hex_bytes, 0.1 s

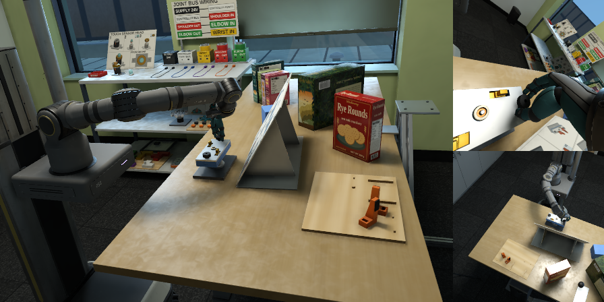R -70 491 1214, 0 100 0, -40 0 92, 31, tips 13 17 104, 20 61 106, 6 61 105. Base. Camera 586, -4 41 91, 100 9 0

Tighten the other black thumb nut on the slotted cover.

8008008008008008009C8800800800800800800800800800800800800
